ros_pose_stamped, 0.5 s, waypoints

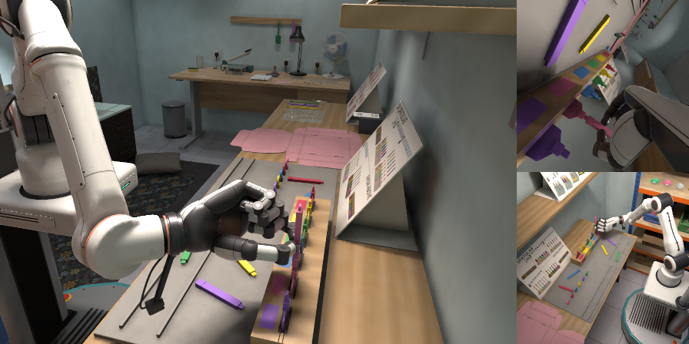R 716 -217 966, 100 -3 -4, 3 100 -5, 1, tips 25 50 155, 26 81 157, 9 64 89, -14 61 79, -31 59 72. Base. Camera 743 -712 1315, -18 89 -42, 98 21 3
pose: {position: {x: 0.7162, y: -0.2174, z: 0.9661}, orientation: {x: -0.006, y: 0.720, z: -0.029, w: 0.693}}
gripper: {position: 0.0015}
thumb: {thumb_x: 0.0247, thumb_y: 0.0499, thumb_z: 0.1547}
index: {index_x: 0.0256, index_y: 0.0813, index_z: 0.1567}
middle: {middle_x: 0.0094, middle_y: 0.0641, middle_z: 0.0889}
ring: {ring_x: -0.0142, ring_y: 0.0609, ring_z: 0.0795}
little: {little_x: -0.0309, little_y: 0.0591, little_z: 0.0721}
base: {forward: 0.0000, left: 0.0000, turn_left: 0.000}

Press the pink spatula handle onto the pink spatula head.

pose: {position: {x: 0.7158, y: -0.2170, z: 0.9570}, orientation: {x: -0.006, y: 0.720, z: -0.029, w: 0.693}}
gripper: {position: 0.0000}
thumb: {thumb_x: 0.0257, thumb_y: 0.0639, thumb_z: 0.1477}
index: {index_x: 0.0276, index_y: 0.0683, index_z: 0.1487}
middle: {middle_x: 0.0094, middle_y: 0.0638, middle_z: 0.0894}
ring: {ring_x: -0.0144, ring_y: 0.0613, ring_z: 0.0791}
little: {little_x: -0.0302, little_y: 0.0589, little_z: 0.0726}
base: {forward: 0.0000, left: 0.0001, turn_left: 0.000}
